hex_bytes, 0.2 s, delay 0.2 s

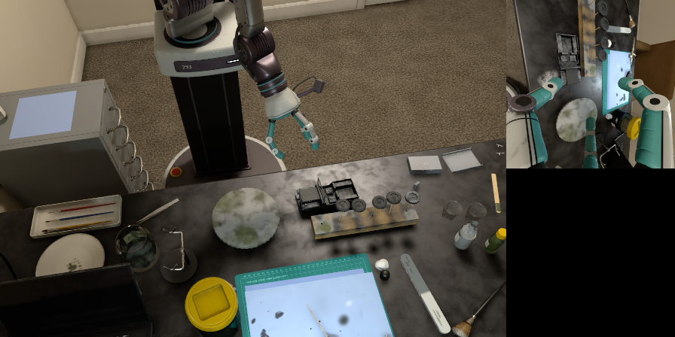R 59 725 589, 39 77 -51, -38 -37 -85, 80, tips 0 -47 123, 40 23 123, -40 23 123. Camera 911, -5 81 59, 100 6 0

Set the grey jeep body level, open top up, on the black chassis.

done
